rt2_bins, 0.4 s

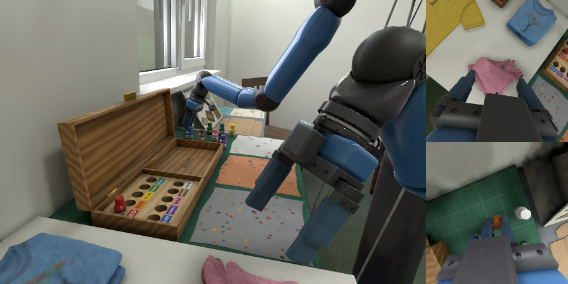R 390 -696 53, 26 -22 -94, -65 -76 0, 19. L 501 260 195, 52 0 -85, -1 -100 0, 94. Base. Camera 670 500 391, -30 -90 -33, -95 31 4

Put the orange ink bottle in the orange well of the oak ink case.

0 128 128 170 128 128 128 218 128 128 128 128 128 128 0 128 128 128
